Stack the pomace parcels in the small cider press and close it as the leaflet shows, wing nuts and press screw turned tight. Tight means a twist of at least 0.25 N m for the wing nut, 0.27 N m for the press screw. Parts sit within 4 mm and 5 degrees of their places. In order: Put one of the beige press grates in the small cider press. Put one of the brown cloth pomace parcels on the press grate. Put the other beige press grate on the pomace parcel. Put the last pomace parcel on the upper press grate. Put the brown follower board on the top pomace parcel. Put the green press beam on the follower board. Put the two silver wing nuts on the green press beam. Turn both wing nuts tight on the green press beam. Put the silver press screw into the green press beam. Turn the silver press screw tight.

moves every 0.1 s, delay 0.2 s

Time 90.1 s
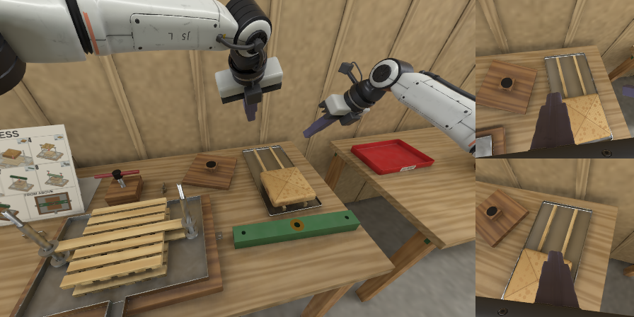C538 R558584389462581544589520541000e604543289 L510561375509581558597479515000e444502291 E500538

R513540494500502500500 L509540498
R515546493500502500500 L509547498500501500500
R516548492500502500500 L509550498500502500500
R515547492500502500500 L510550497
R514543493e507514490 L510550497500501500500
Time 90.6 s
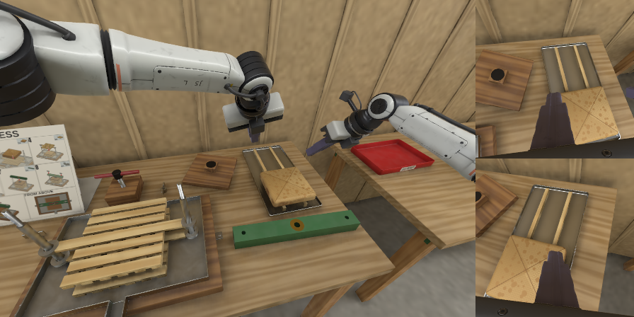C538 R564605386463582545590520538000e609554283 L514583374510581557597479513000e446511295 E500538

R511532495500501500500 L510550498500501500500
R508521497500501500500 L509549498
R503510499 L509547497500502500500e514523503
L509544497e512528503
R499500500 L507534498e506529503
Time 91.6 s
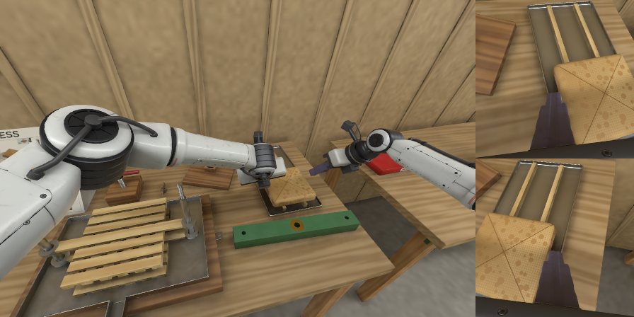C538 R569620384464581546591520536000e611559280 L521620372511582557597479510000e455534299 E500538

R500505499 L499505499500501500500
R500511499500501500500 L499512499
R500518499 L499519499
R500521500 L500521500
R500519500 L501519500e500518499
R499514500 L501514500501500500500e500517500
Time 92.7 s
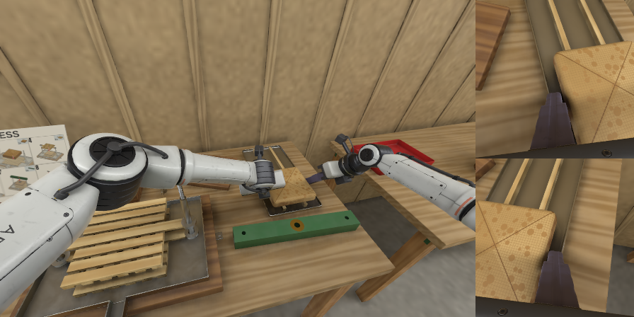C538 R567631383464581546591520535000e609564280 L523631372512581557597479509000e458544298 E500538

R486500498 L511500500
L510500499500502498500
hold
hold
R489493499 L508492499
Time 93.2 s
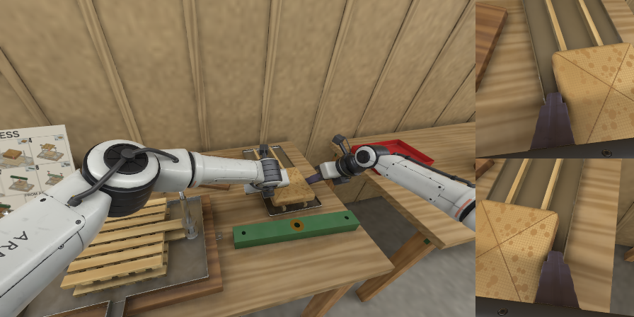C538 R566631382467582547592518534000e609564279 L525631373509582557598481511000e461545297 E500538

R488485499 L508484499
R486473498 L505473499
R481466495 L500466496
R472463491 L490462493
R462462488500499503500 L481461490501503497500
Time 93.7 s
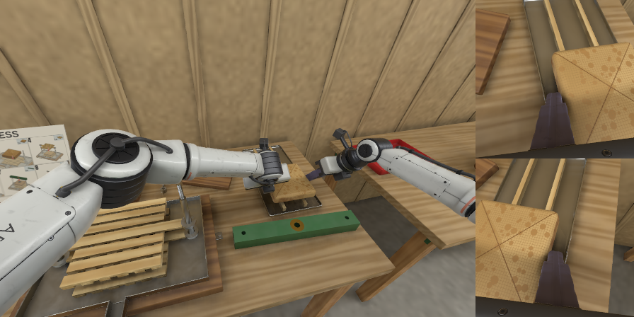C538 R565623381467582546593518533000e611561279 L523623372509582557598482511000e457539298 E500538

R458461486e502486503 L477460488
R457460485e500485505 L476460487
R458460485501499503500e498486506 L476460487500503498500e464467494
R457460485 L476460487
R457460485 L476460488
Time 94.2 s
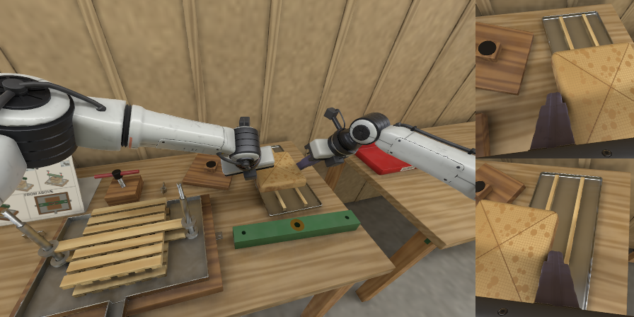C538 R549604375468582547593518532000e612553281 L507604366510582557598482509000e437521298 E500538

R457460485 L476460488
R457459485500498503500 L475460488501503497500
R457459485 L475460487
R457460484501499503500 L475460487e466480479
R458461484 L476460487500503498500
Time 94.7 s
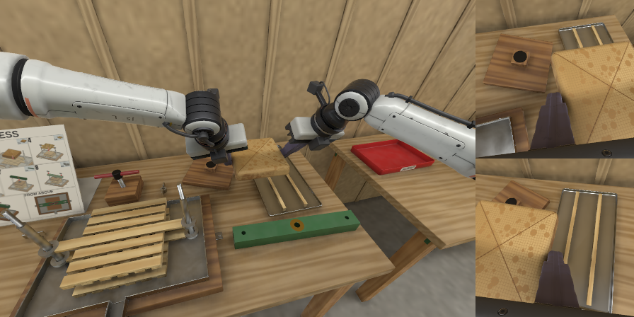C538 R533587369469583547593518531000e608547285 L491587360511582557598481508000e421511292 E500538

R457461484e481481513 L475461487
R456462484e479480513 L473463487e481494485
R453467482501498503500e476482513 L470467486e465495473
R451472480500499504500 L468471484501504497500e462499469
R448478479 L465478483e461505468
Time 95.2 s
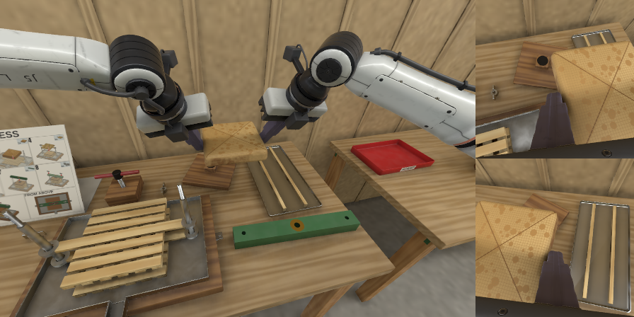C538 R513567361470582548594518529000e596535293 L471568352511582556598482507000e400503277 E500538

R446483479501498503500 L463483483e463509468
R445490478 L462490483e464514467
R445494477501499503500 L461494482501503498500e465519465
R444495478 L461496482e467522464
R444496478 L461496482e470525463
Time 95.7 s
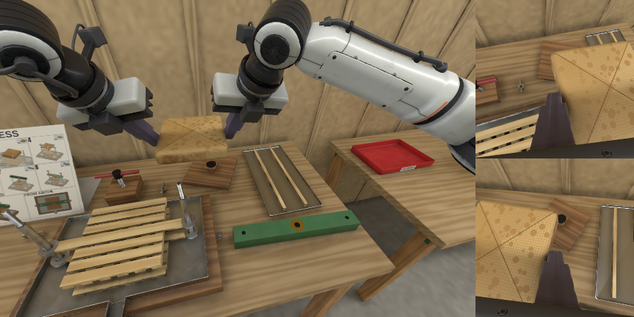C538 R489561351470582548595518527000e578529298 L448561343512582556598482505000e380508259 E500538

R445496477 L461497482e475527464
R446496477501498503500 L461497483501503497500e478529462
R446496477 L462497483
R448496479 L464497483
R458496483501498504500 L474497487500502498500
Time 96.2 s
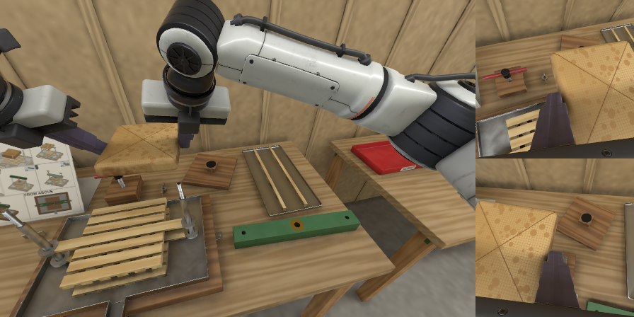C538 R465561341471582549595517526000e556525299 L423561334514582556598481503000e367523239 E500538

R470496487 L486496491
R482496491 L498497496
R489496495500498503500
L507497499
hold
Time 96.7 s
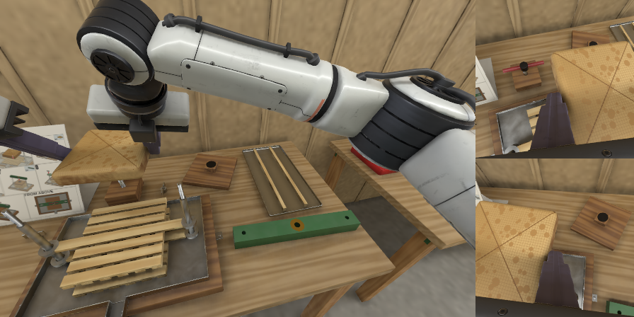C538 R454561336471582549595518526000e546524298 L413561330514582556598481503000e365530232 E500538

hold
B500500502
R492497496 B500500505
B500500508
B500500511
